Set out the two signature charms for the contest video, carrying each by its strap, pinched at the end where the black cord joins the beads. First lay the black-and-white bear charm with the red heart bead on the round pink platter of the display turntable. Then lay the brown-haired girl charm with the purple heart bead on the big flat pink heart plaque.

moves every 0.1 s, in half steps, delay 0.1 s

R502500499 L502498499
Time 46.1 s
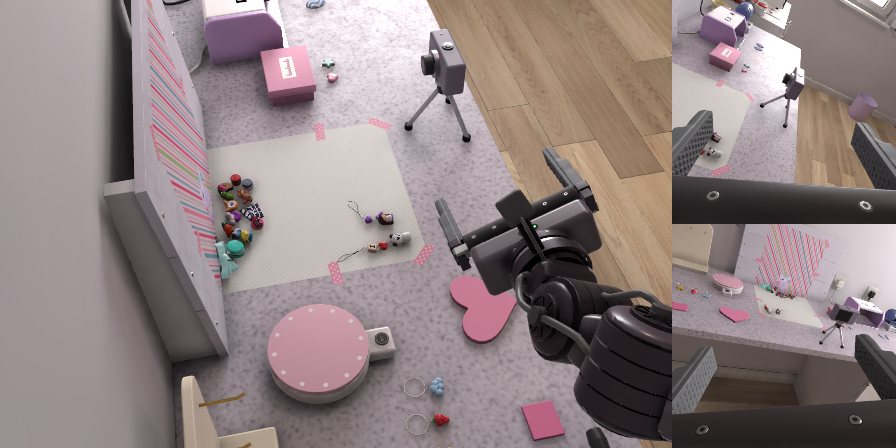C549 R676647410401514509503457590110e755624332 L537641384485524596591465523110e612613280

L498502501497498500500
R502498499 L495506507493492501491
L489514515489484502500
L483522523480474501492
L474530531473468499500
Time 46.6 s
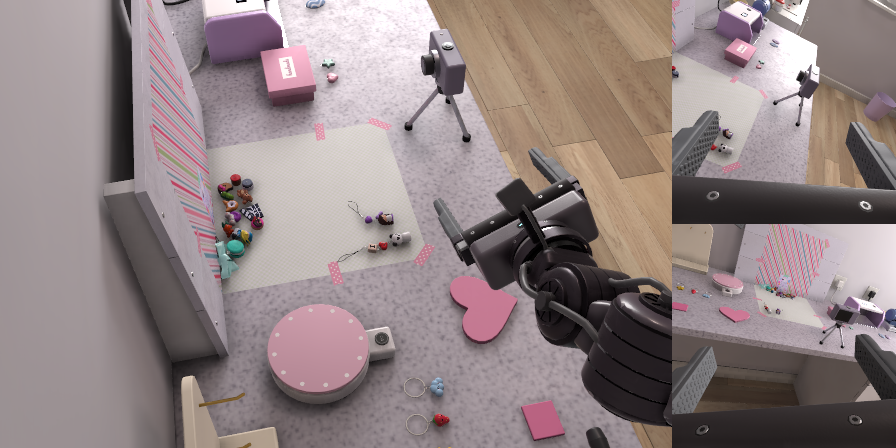C549 R676647410401514509502457590110e755624332 L535644387477531592589468533094e613614281

L469534534472464498491
L467536536470462496500
L467536536468460493492
L467536536470462489500
L466538534470462486491e472534574
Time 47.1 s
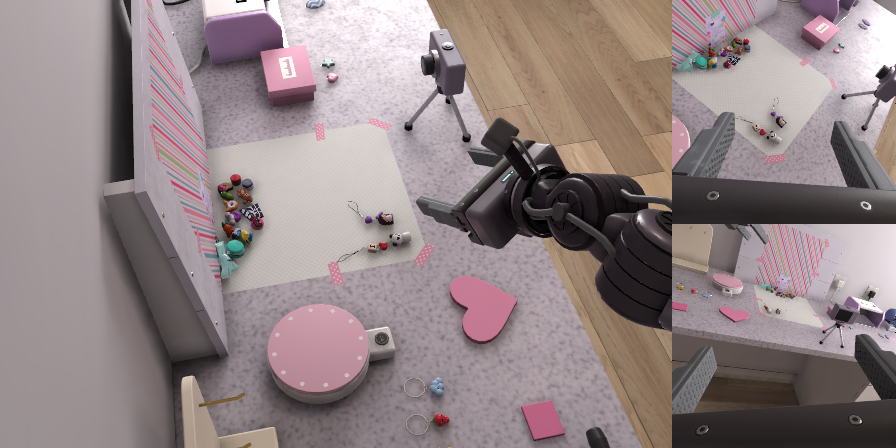C549 R676647410401514509503457590110e755624332 L526654397450555567570479569076e614622292

L466540534472462482500
L467540536473462481491
L466540534473462478500
L465540533476464475491
L465538533481464474500
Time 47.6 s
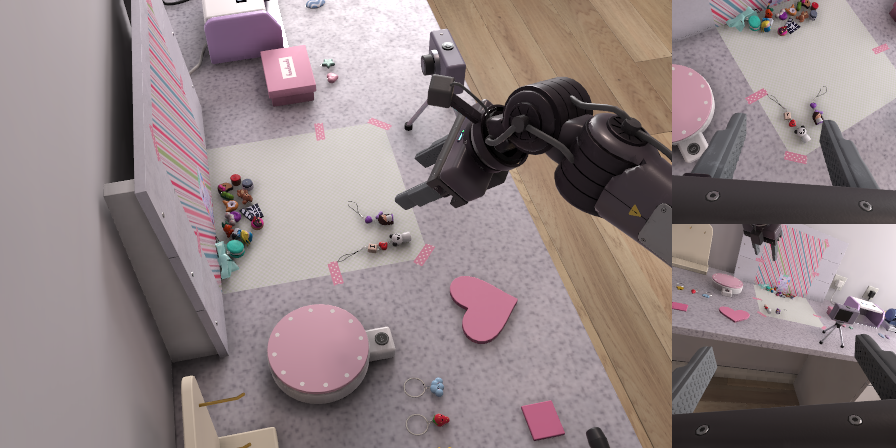C549 R676647410401514509503457590110e755624332 L517665408445578531538490592051e600628314

L465538533484462472491
L465538536485462470500
L465540536490464469493
L468538533492466470500
L471534530497468471497
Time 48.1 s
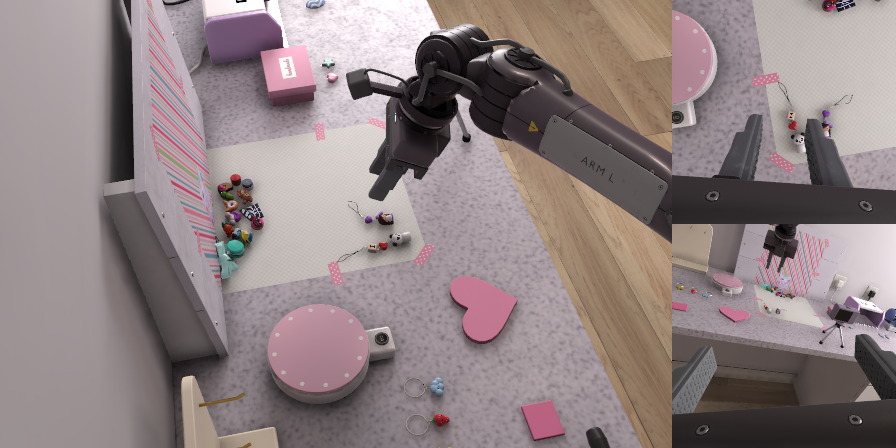C549 R676647410401514509503457590110e755624332 L506677418464593503503498600033e584623343

L478526524499474477500
L488518513500484484500
L497508505501492492500
hold
hold
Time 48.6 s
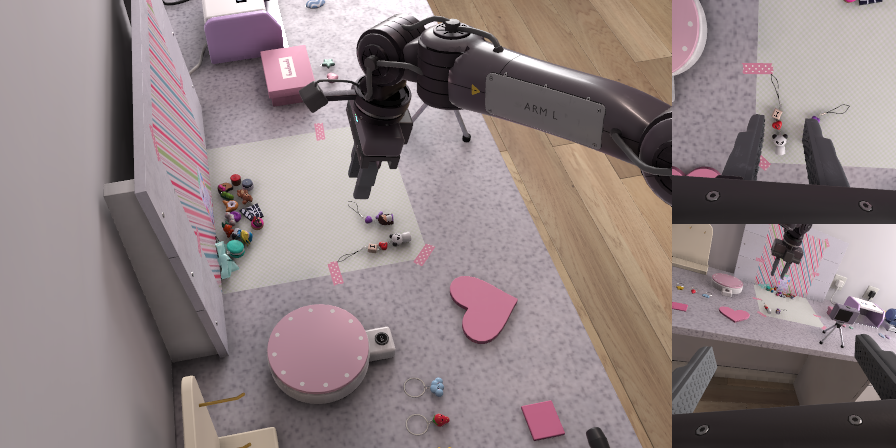C549 R676647410401514509502457590110e755624331 L502683423480598496485500599030e576611362

hold
hold
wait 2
L505496496
hold
hold
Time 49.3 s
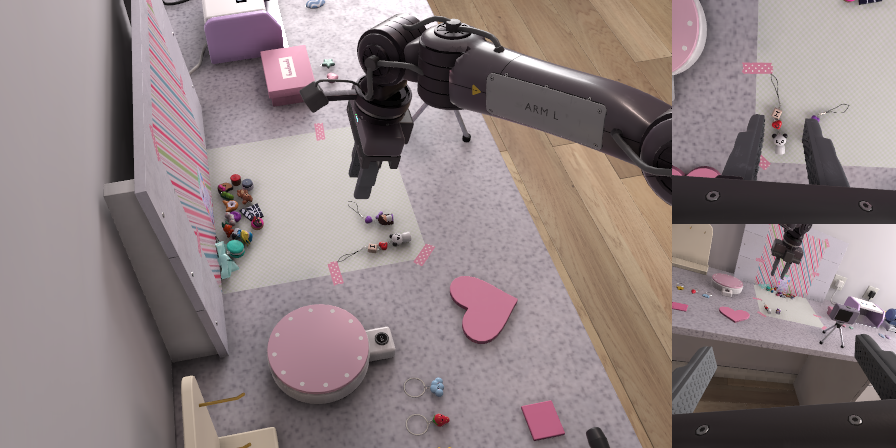C549 R676647410401514509502457590110e755624331 L502683423479598497485500599030e577611362

hold
R502500499
R502508499e500510503 L503506500e501506507
R503524497e500526503 L503522497e501520507
R503538497e500538503 L503536497e501534504
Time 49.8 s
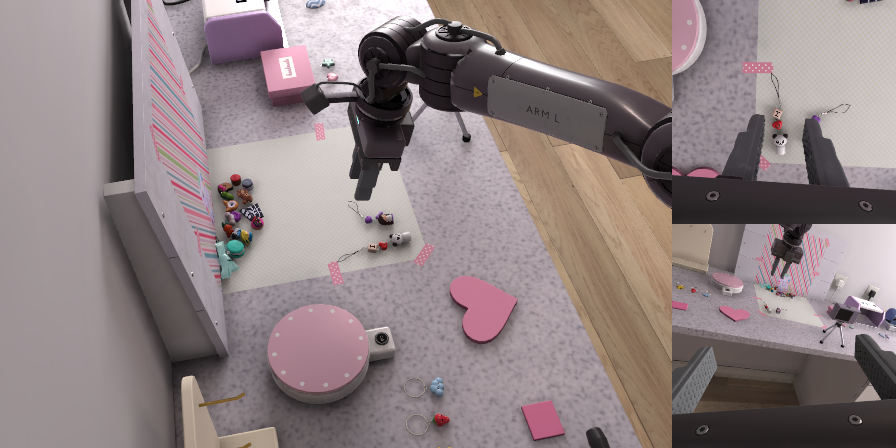C549 R676648410401514509503457590110e755625332 L502684423479598497485500599030e577612362

R502548499e500544506 L502546499e498538504
R502550499e500544506 L502548499e497538505
R502546499e500542506 L502544499e498538504
R503540497e500542503 L502538499e500538503
R503538497e500542503 L503536497e500540503
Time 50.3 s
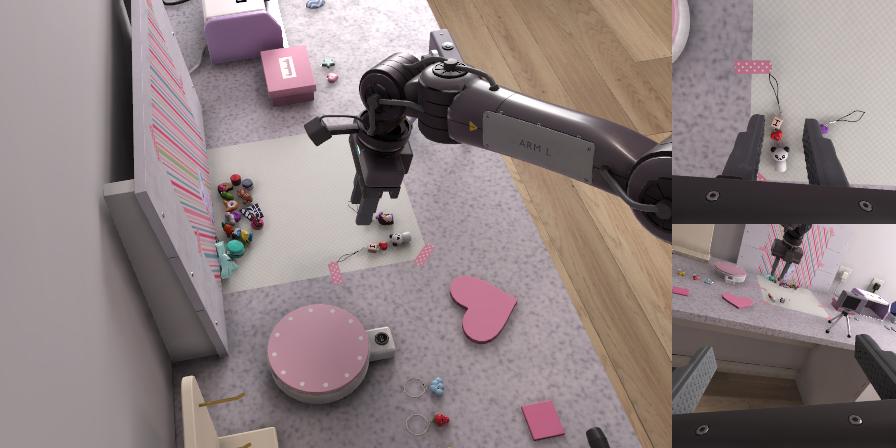C549 R676661410401514509503457590110e755636332 L502697423479598497485500599030e577622363

R503540497e498542504 L503538497e500540503
R502542499e498542504 L503540497e498538501
R502538499e500542503 L502536499e498538501
R502526499e500542500 L502524499e500542500
L503510497
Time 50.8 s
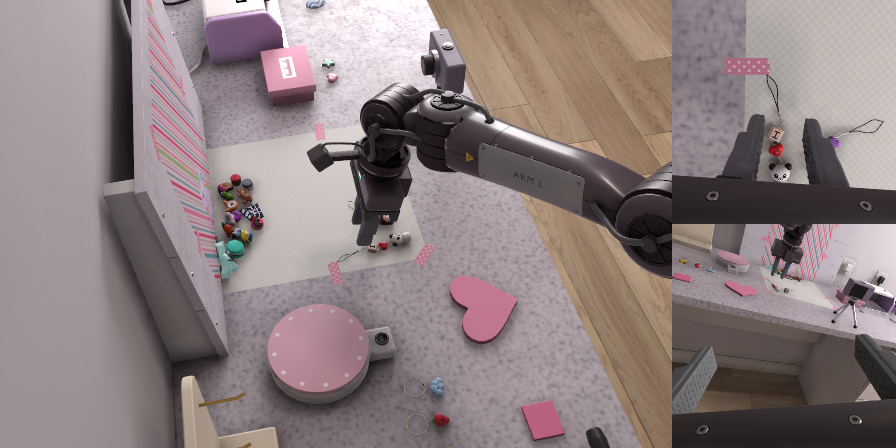C549 R676672410401514509503457590110e755647332 L502708423479598496485500599030e577634362

hold
R503500497 L502496499
hold
hold
hold
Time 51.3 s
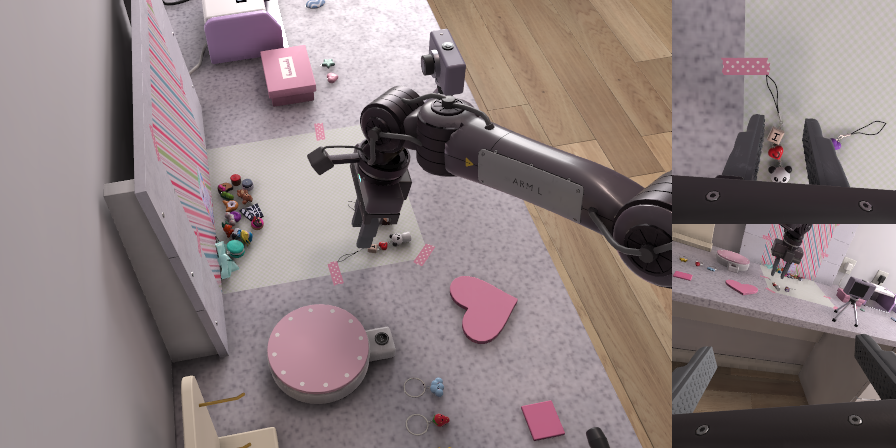C549 R676673410401514509503457590110e755650331 L502709423479598497485500599030e577637362

L502500496
L500504497
L500508497
L499506498
L499508496
L499508496
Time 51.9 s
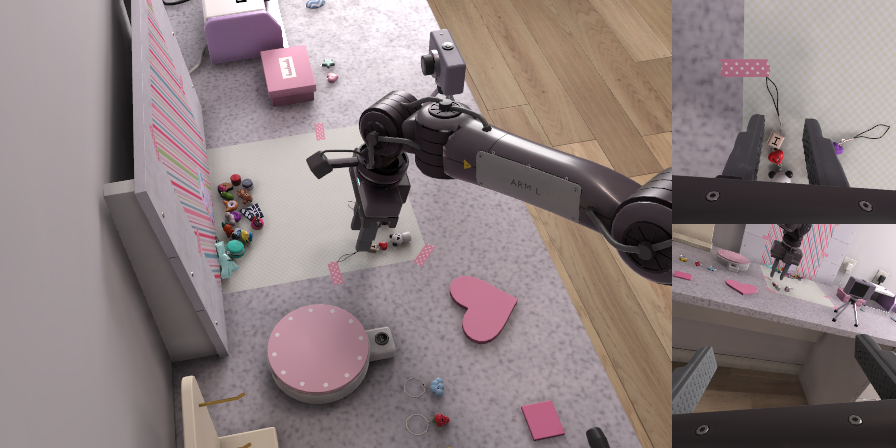C549 R676673410401514509502457590110e755650331 L502711423479598497485500599030e576636363

L500508497
L500506497
L500506497
L500506497
L500506497
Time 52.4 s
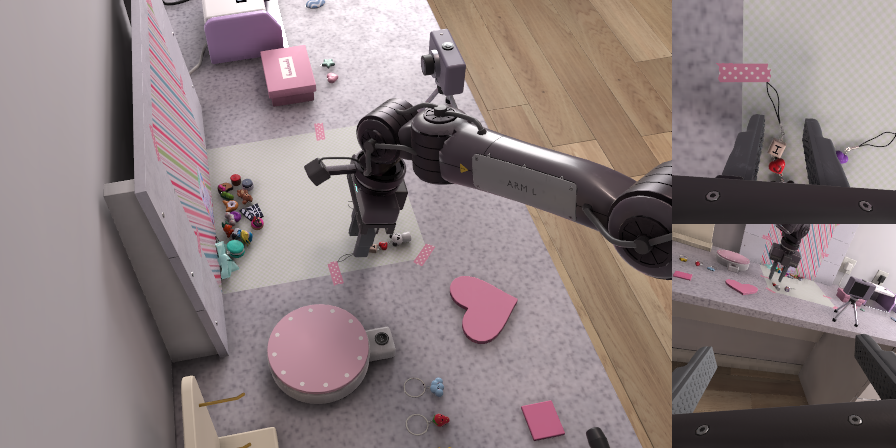C549 R676673410401514509502457590110e755650331 L501713422479598496485500599030e575635364

L500506497
L500504497
L502504499
L502504499
L503502497
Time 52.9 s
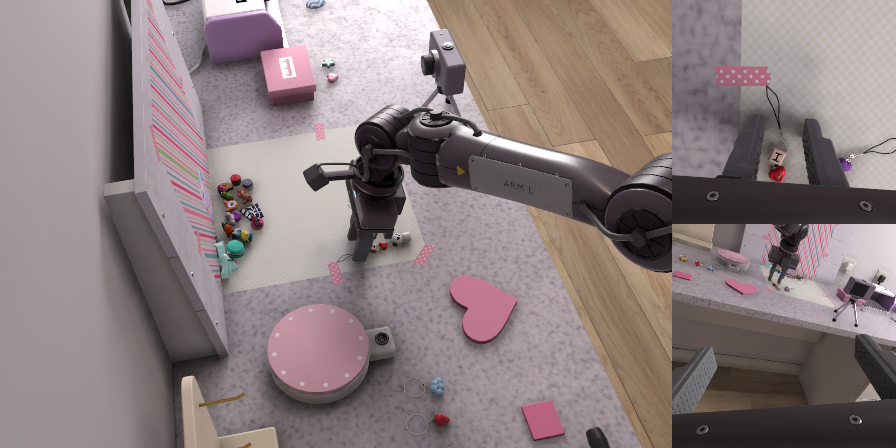C549 R676673410401514509502457590110e755650331 L500716422479598496485500599030e575634365

L503502497
L503504497
L503496497
hold
hold
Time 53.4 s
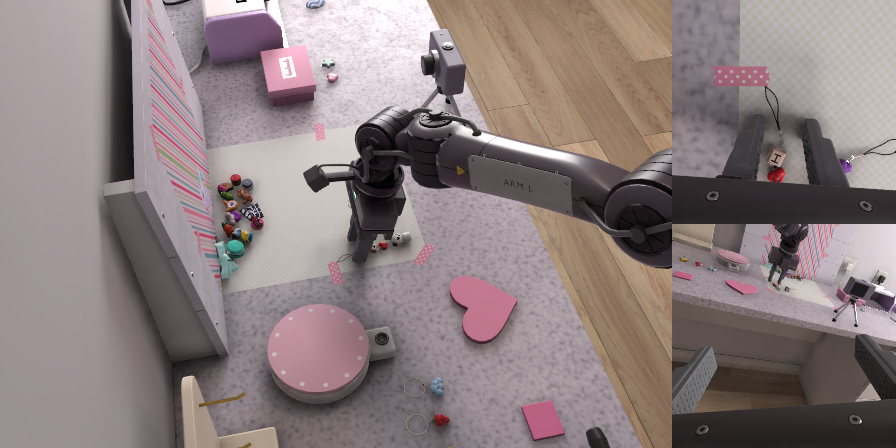C549 R676673410401514509503457590110e755650332 L500716422479598497485500599030e574633365

L503498497
hold
hold
L503498497500500500470
hold
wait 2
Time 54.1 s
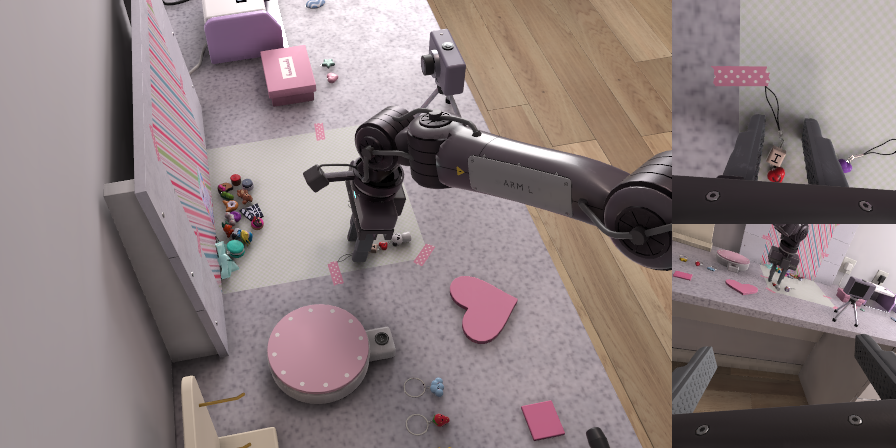C549 R676673410401514509503457590110e755650331 L500716422479598497485500599022e574633365

hold
hold
hold
L503496497501500502500
L503494497501500504500
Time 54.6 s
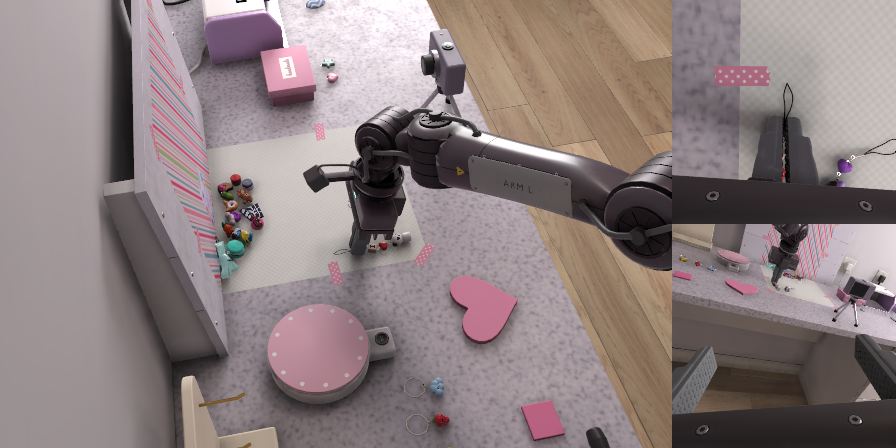C549 R676673410401514509503457590110e755650331 L500716422479598497485500599002e574633365

L502490499499500508500
L504488499498500513500
L506486500497500518500
L507484499495502522500
L506478498497500527500
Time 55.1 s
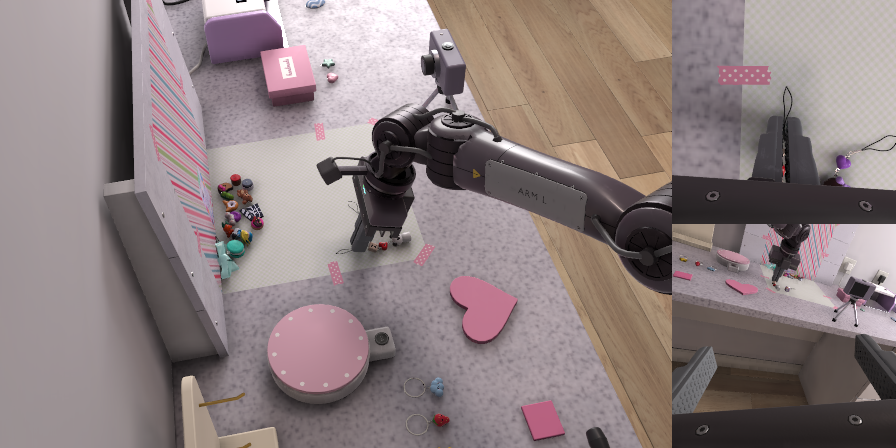C549 R676673410401514509502457590110e755650332 L501714422468595495485500599002e577638361

L507476499496500530500
L510476499495500534500
L513474500494500536500
L517476501496502535500
L517476501496502532500
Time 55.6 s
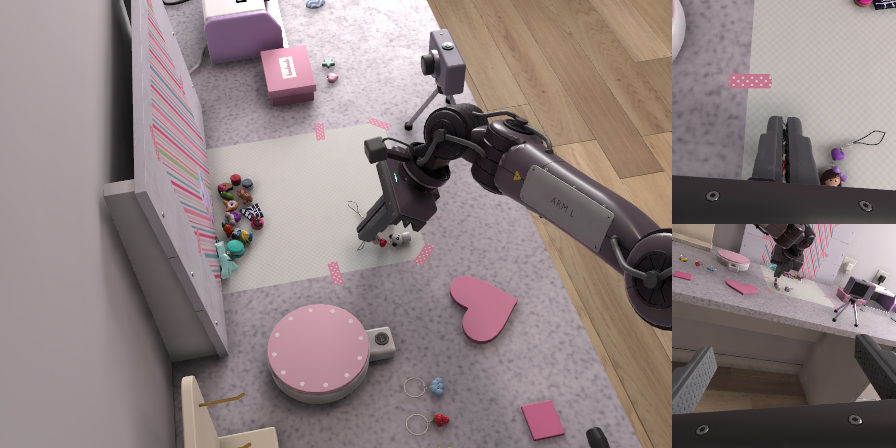C549 R676673410401514509503457590110e755650332 L503708422441580492486500599002e579643352

L517476501495500528500
L520478502495500525500e494492508
L523478502497500521500
L524478500497500515500
L524478500498500513500
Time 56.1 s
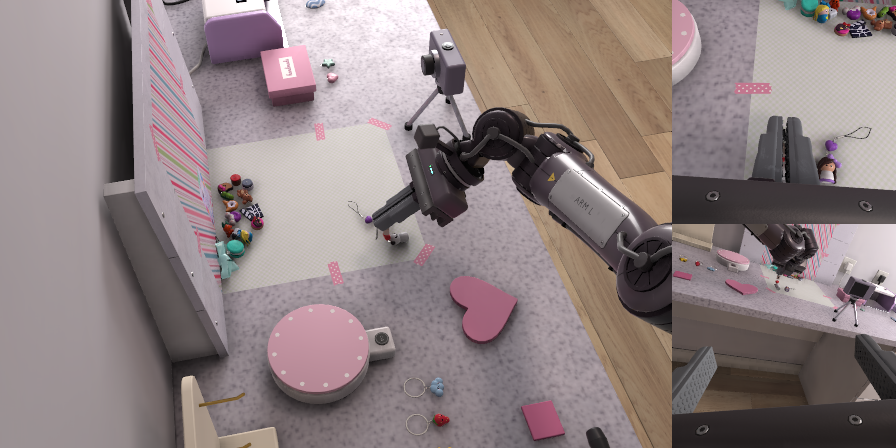C549 R676673410401514509503457590110e755650332 L509702423424564490487500599002e576642350

L527480501498500510500
L528480502500500506500
L527480503500500506500
L527478503
L527474503
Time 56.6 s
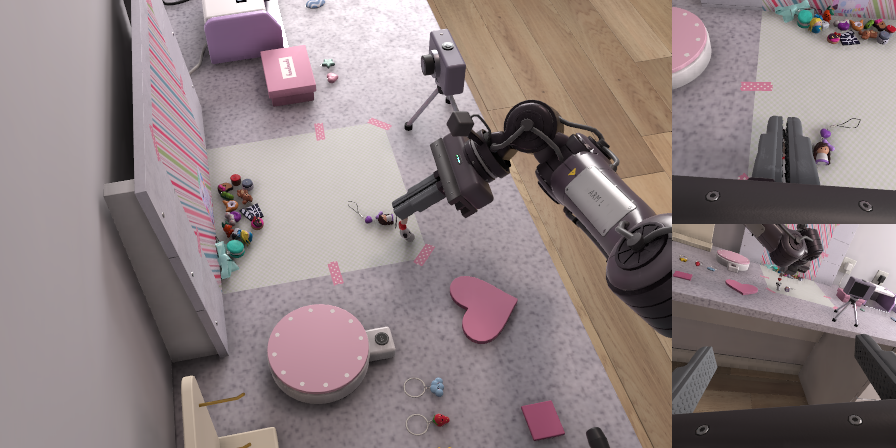C549 R676673410401514509503457590110e755650332 L516697424419558490487500599002e573640350

L524470500
L520466502
L514464501
L510468499
L507476499
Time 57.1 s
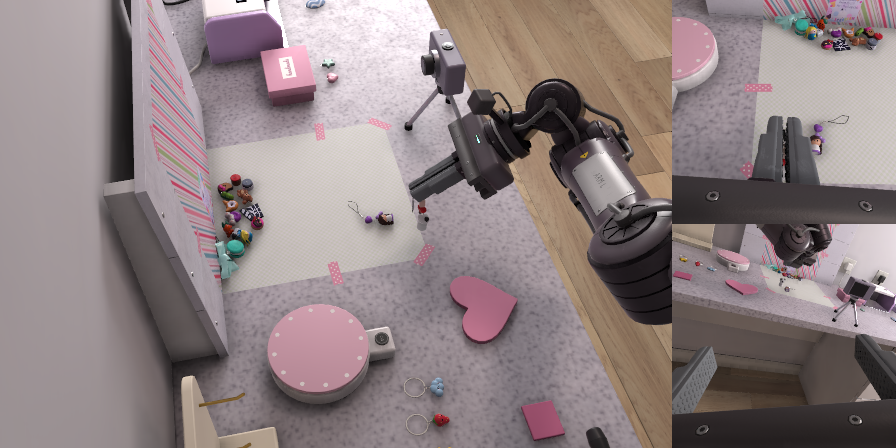C549 R676673410401514509503457590110e755650332 L521689425419558490487500599002e568635351

L506484498
hold
hold
hold
hold
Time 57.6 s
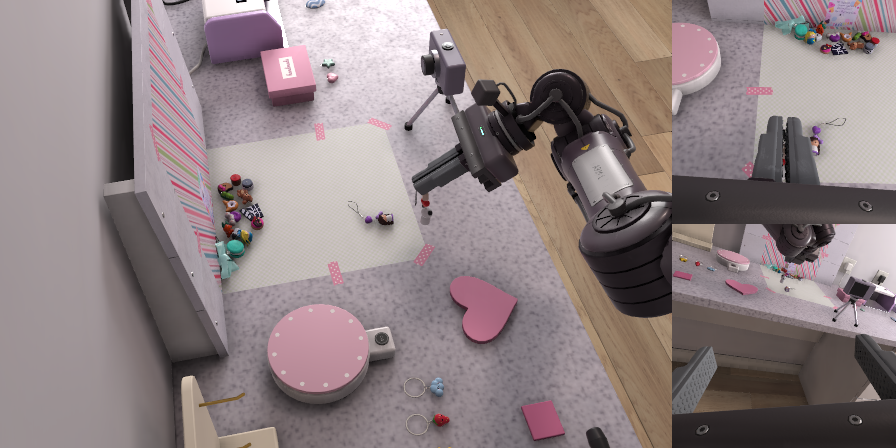C549 R676673410401514509503457590110e755650332 L522686425419558489487500599002e565633352

hold
hold
hold
hold
hold
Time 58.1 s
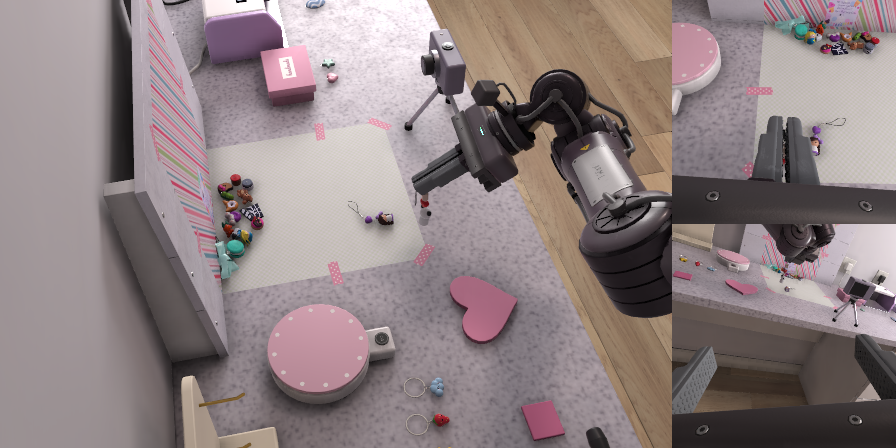C549 R676673410401514509503457590110e755650332 L522686425419558489487500599002e565633352

hold
hold
hold
hold
hold
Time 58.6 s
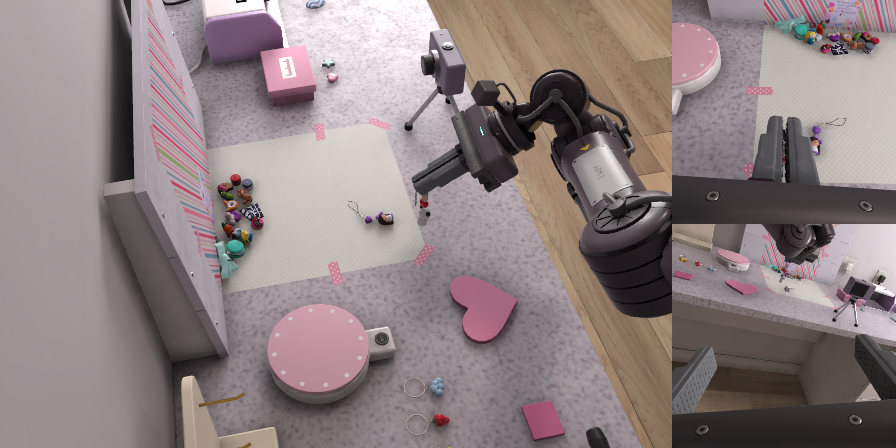C549 R676673410401514509503457590110e755650332 L522686425419558489487500599002e565633352

hold
hold
hold
hold
hold
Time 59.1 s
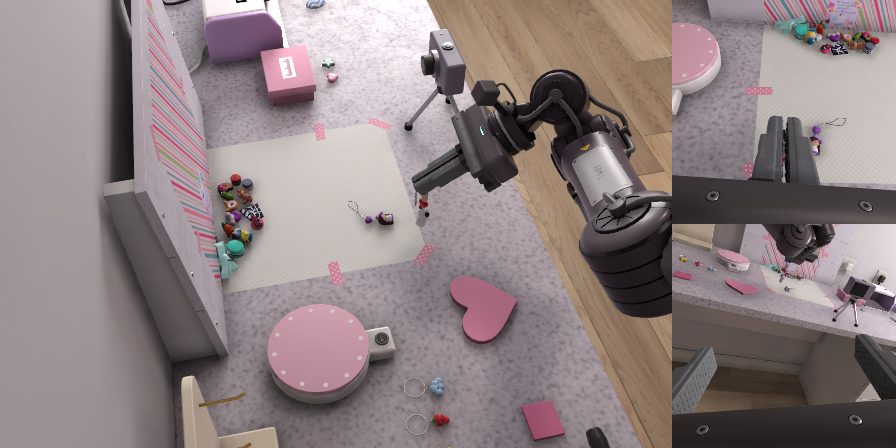C549 R676673410401514509503457590110e755650332 L522686425419558489487500599002e565633352

hold
hold
hold
hold
hold
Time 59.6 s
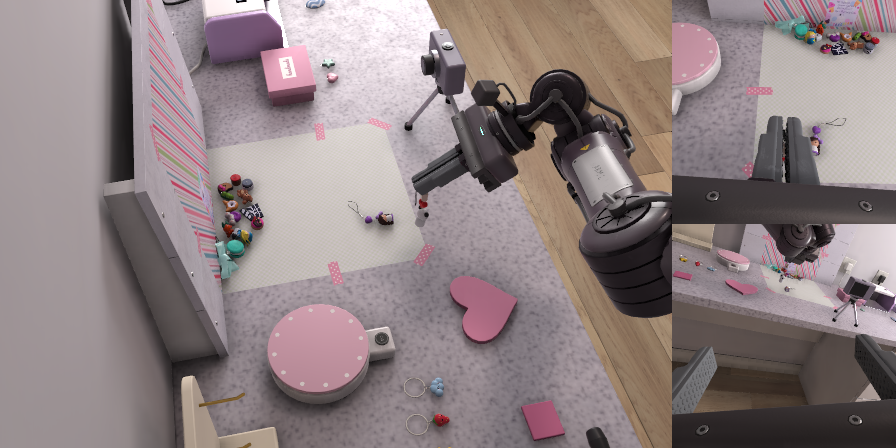C549 R676673410401514509503457590110e755650332 L522686425419558489487500599002e565633352

hold
hold
hold
hold
hold
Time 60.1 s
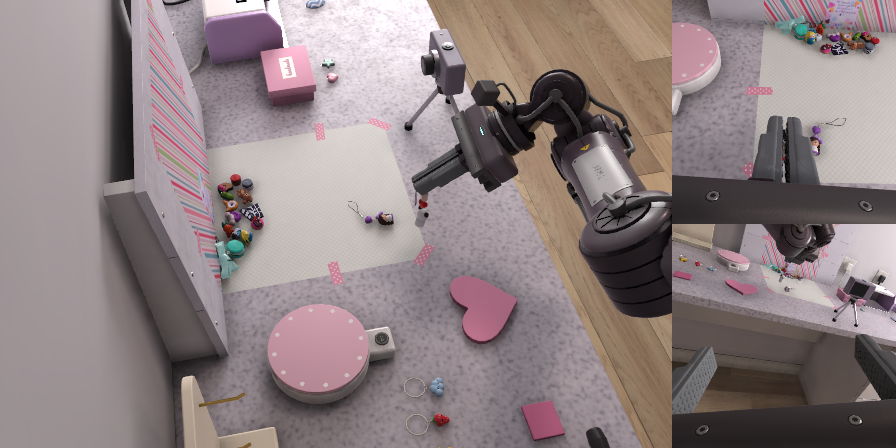C549 R676673410401514509503457590110e755650332 L522686425419558489487500599002e565633352

hold
hold
hold
hold
L499496493
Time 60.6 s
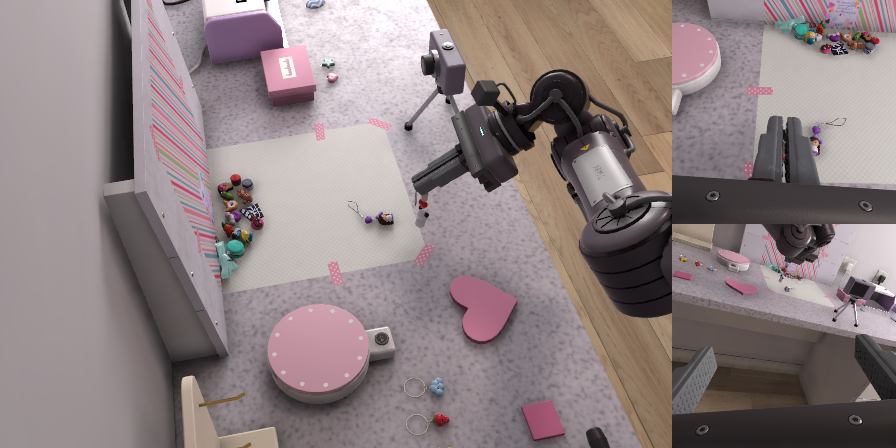C549 R676673410401514509503457590110e755650332 L522686425419558489487500599002e565633352

L495496485
L491498474500502503500
L487498464
L481498447
L477496436500504500500e487502445
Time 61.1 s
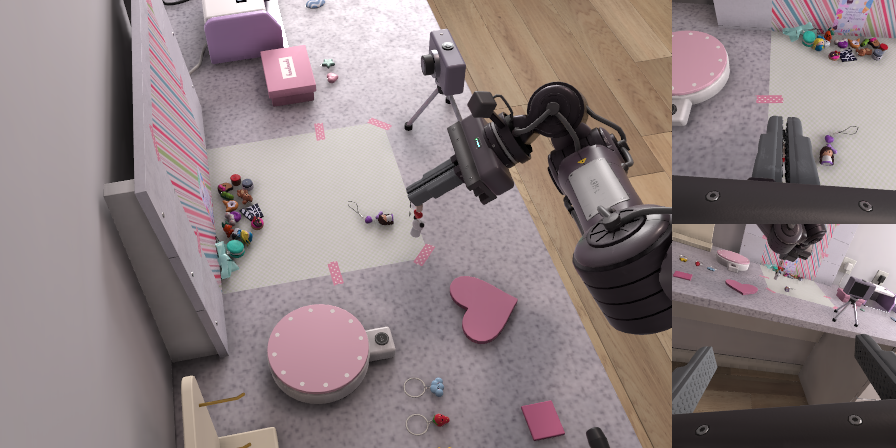C549 R676673410401514509503457590110e755650332 L519686419418557490488500599002e563632347

L473496426500506503500e487502427
L469498421500504503500e489496417
L469498421500504503500e498500415
L469498421500504503500
L472498424500504503500
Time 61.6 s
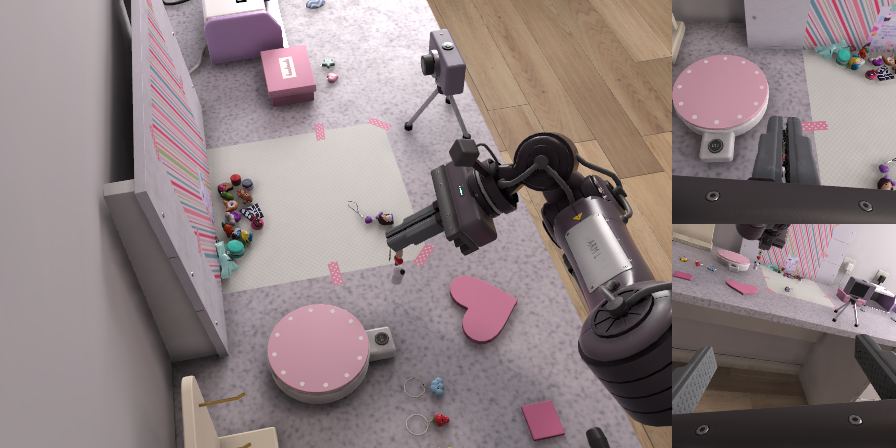C549 R676673409401514509502457590110e755650332 L511686398417556494493500600002e560632326

L471498430498504501500
L472500440500504500500
L473502450
L476506465500502500500
L477508480500500497500
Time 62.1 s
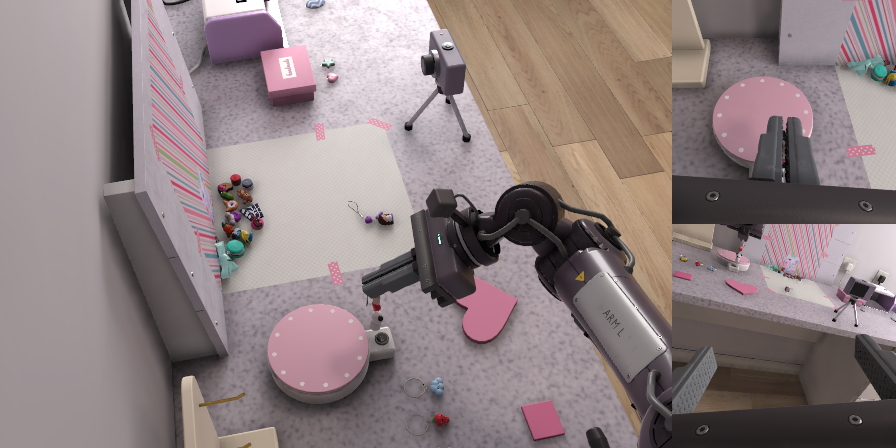C549 R676673409401514509502457590110e755650332 L502686382417556497496500600002e567634306

L475510487500500497500
L475510490
L474508488
L472506489502500499500
L474508491
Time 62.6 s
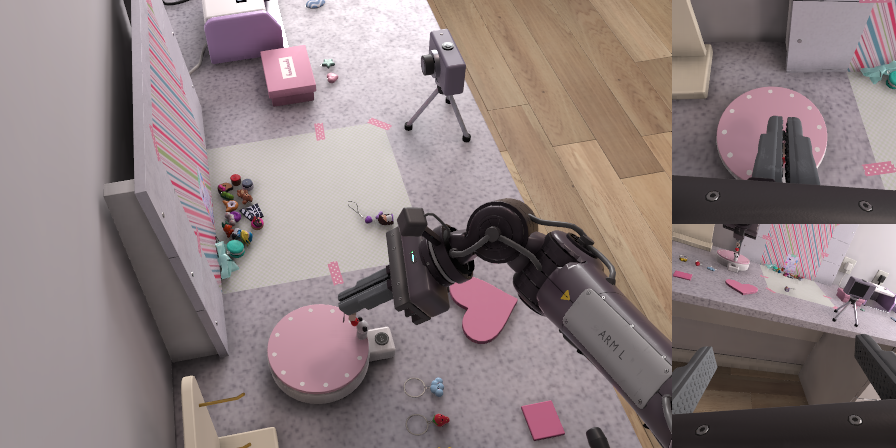C549 R676673410401514509502457590110e755650332 L495689379418557497496500600002e573638303

L474510491500500500500
L474512491
L477512491e512512511
L479514491e511512509
L479514491
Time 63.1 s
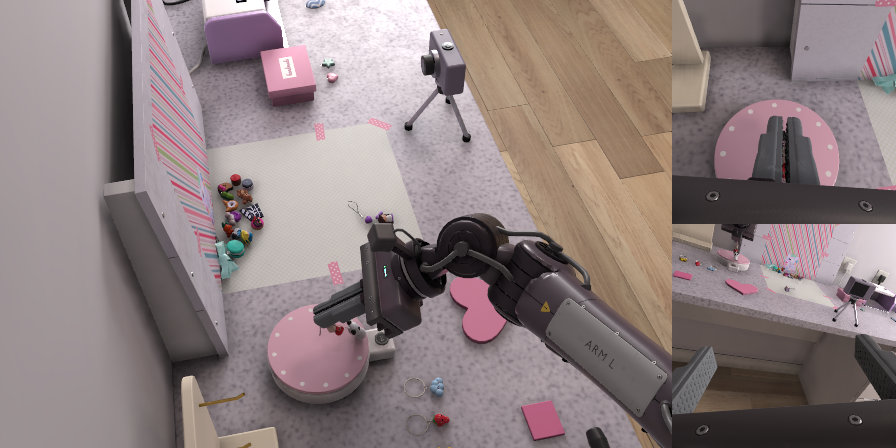C549 R676673410401514509502457590110e755650332 L487693377418558497496500600002e576641305

L481514493
L482514492
L482512492
L484514493
L484512493
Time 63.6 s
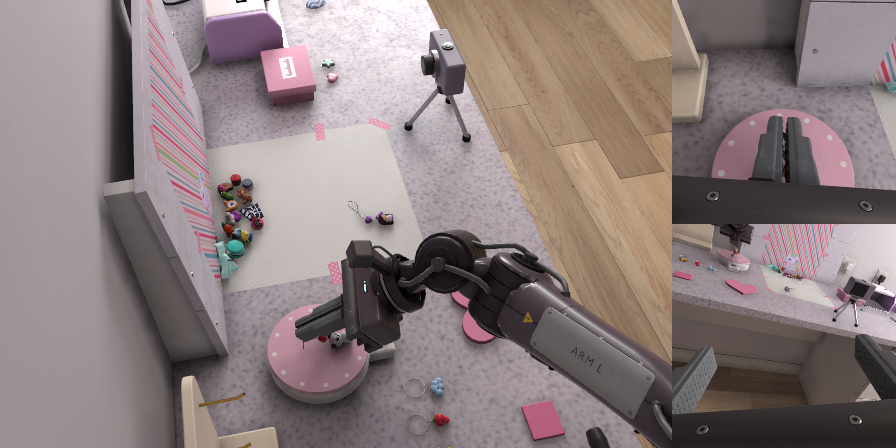C549 R676673410401514509502457590110e755650332 L481698375418557497496500600002e576642307

L482512492
L481510493
L481508493
L486506493
L490504495500500500516
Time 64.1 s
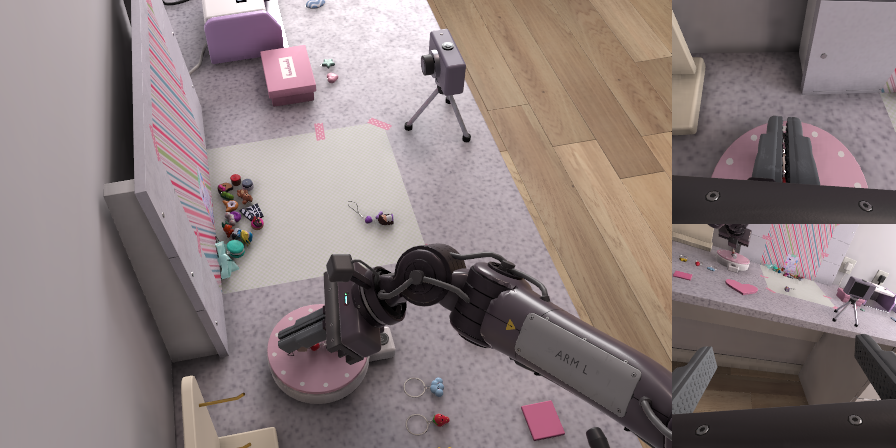C549 R676673410401514509503457590110e755650332 L476701373418557497496500600002e575643310

L495502497
hold
hold
hold
hold
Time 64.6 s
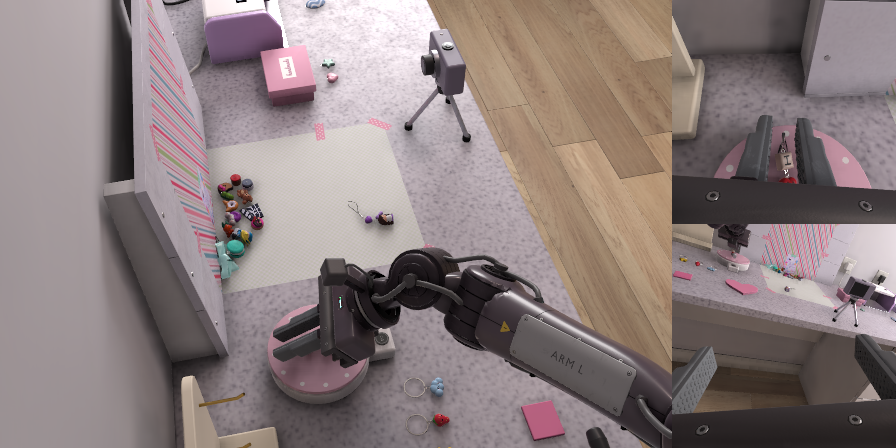C549 R676673410401514509503457590110e755650332 L475702373418558497496500600018e575643311

hold
hold
L506488500500500500504
L511478501500500500511
L522466505
L533458508500500500515
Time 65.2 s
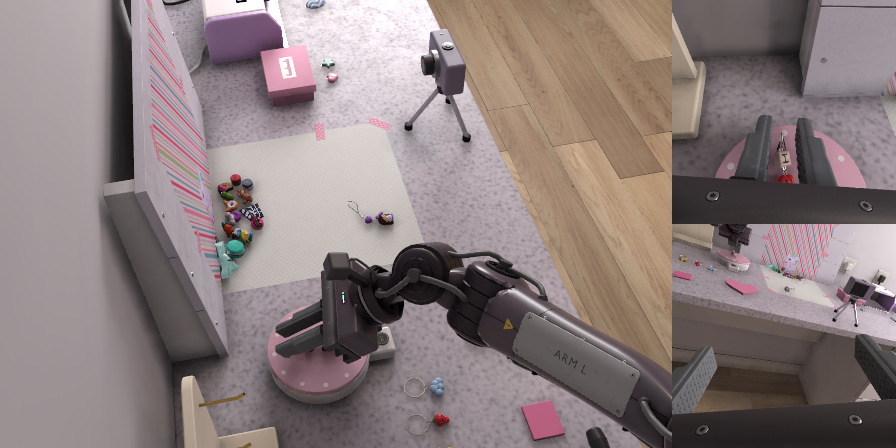C549 R676673410401514509502457590110e755650332 L476699374418558497496500600018e575642310

L543458510e506496482
L547464512
L538476510
L524484506
L513492502
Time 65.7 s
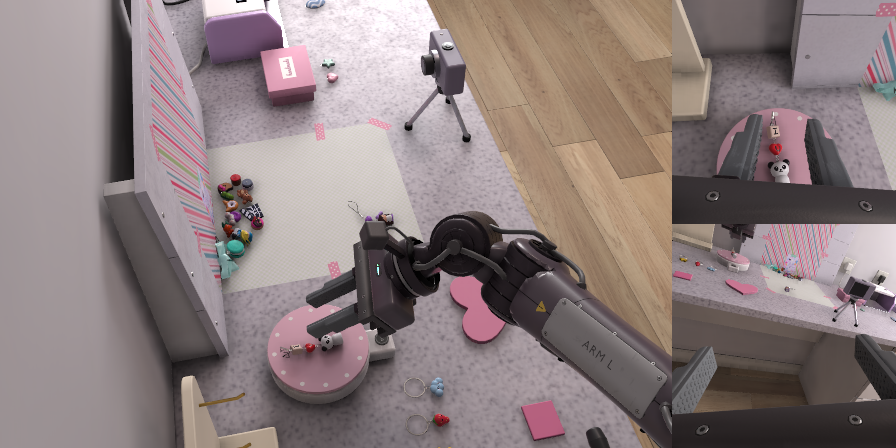C549 R676673410401514509503457590110e755650332 L486691377418558497496500600033e576641305

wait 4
L502496499
hold
L499496498
hold
hold
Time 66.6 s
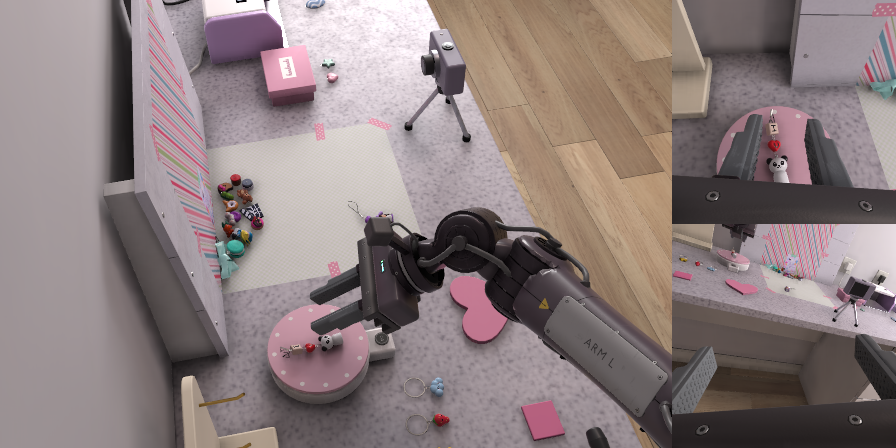C549 R676673410401514509503457590110e755650332 L487690377418558497496500600033e575640304

L504498499
L504498502
L505498509500506500500
L510500523500512500500
L518504545502522499500
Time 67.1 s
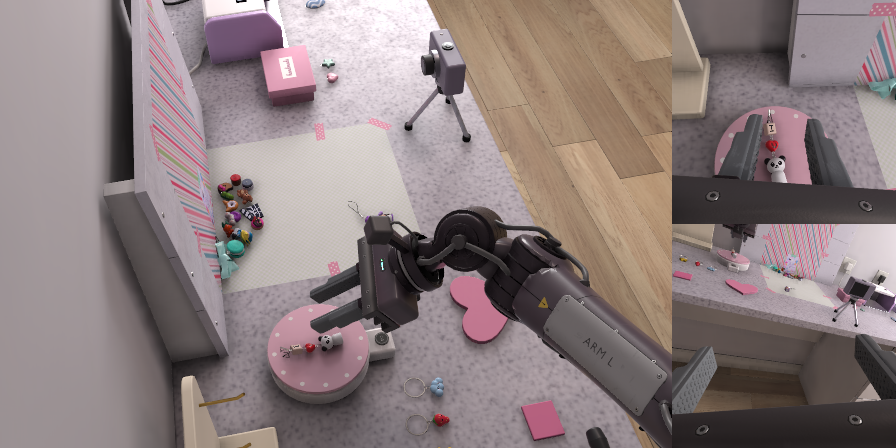C549 R676673410401514509503457590110e755650332 L487690378418558498498500600033e575640304

L524506569502530499500
L529508586500538497500
L531508597499544496500e507512520
L535510602499546496500e505512525
L535510602500548497497e497506527
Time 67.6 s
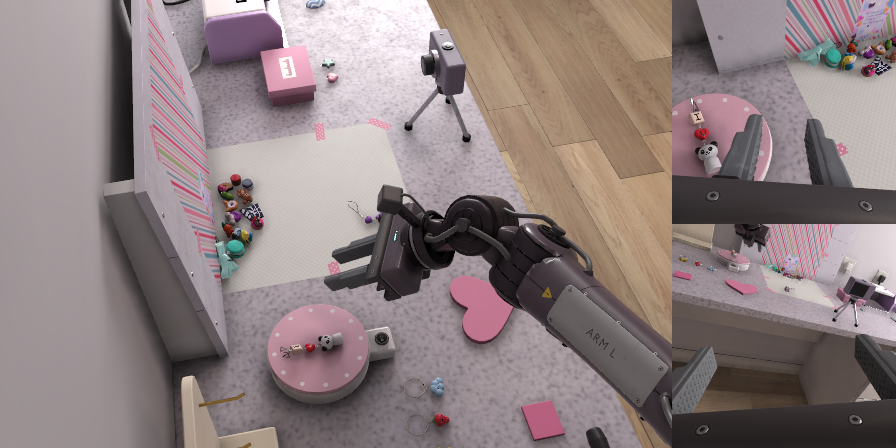C549 R676673410401514509503457590110e755650332 L493693398423560522528500596033e576642307

L535510602500548497500e489502533
L535512599499546498500e485502541
L529518596497542497500e483500551
L521526590499538496500e483498560
L507538570497528497500e487498564
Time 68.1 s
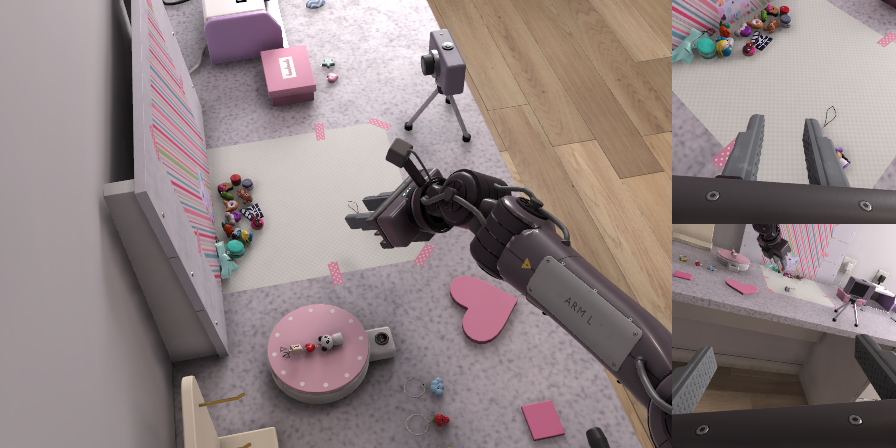C549 R676673410401514509503457590110e755650332 L502697425440562551565500576030e574643318

L495546549497516497500
L491538529
L490524513499502498500
L497510503
hold
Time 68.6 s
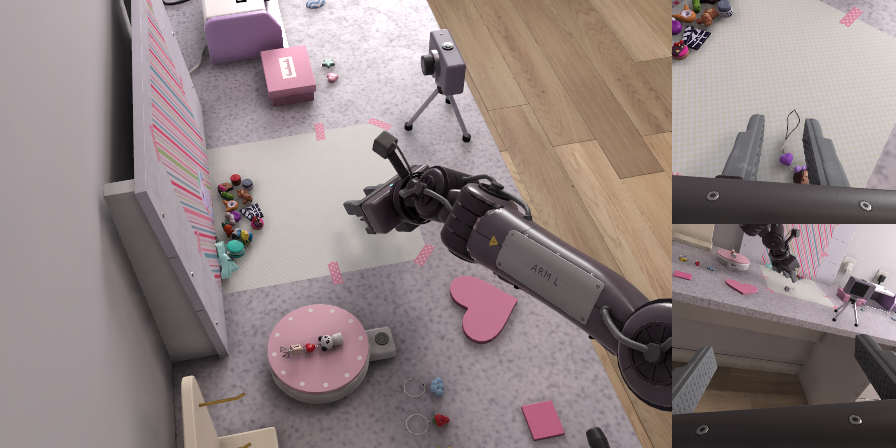C549 R676673410401514509502457590110e755650332 L501707438449564557575500566030e572643332

hold
L502498499
hold
hold
L502504499
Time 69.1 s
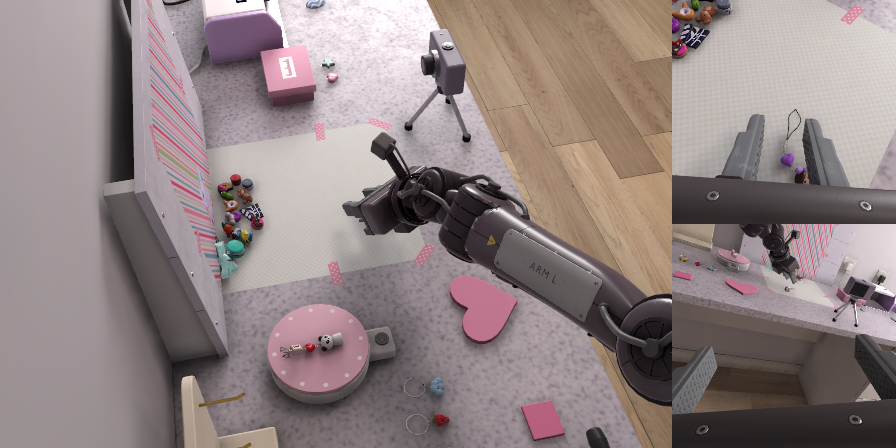C549 R676673410401514509503457590110e755650332 L501708438450565557575500566030e572643332

L503512500
L503518503
L504522505
L504522502
L504514499
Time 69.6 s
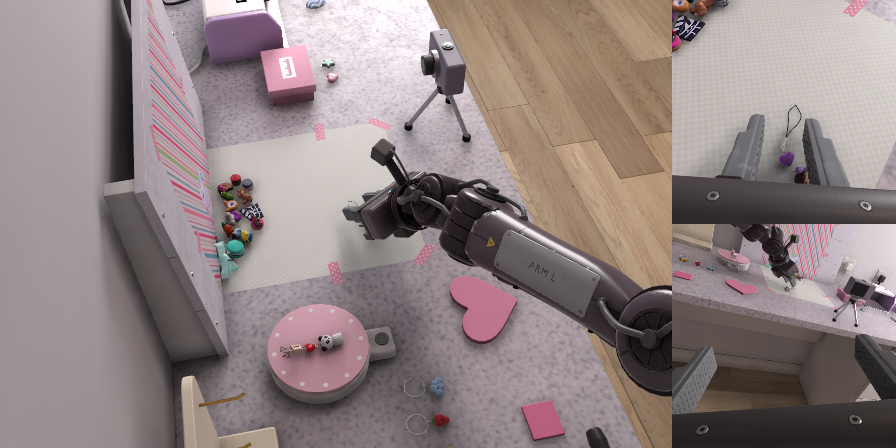C549 R676673410401514509503457590110e755650332 L501712439449565557575500566030e572643335

L502504499
hold
hold
L502496499500500500470
L502498499
hold
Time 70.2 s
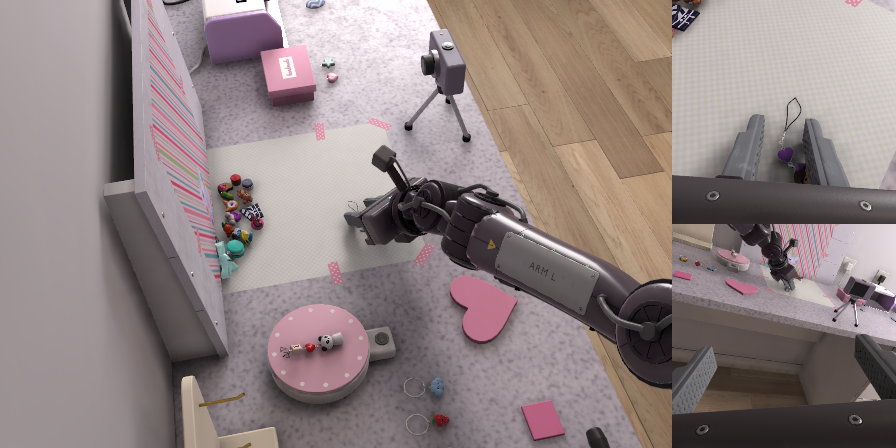C549 R676673410401514509502457590110e755650332 L501714439450565557575500566030e573643337

hold
hold
hold
hold
hold
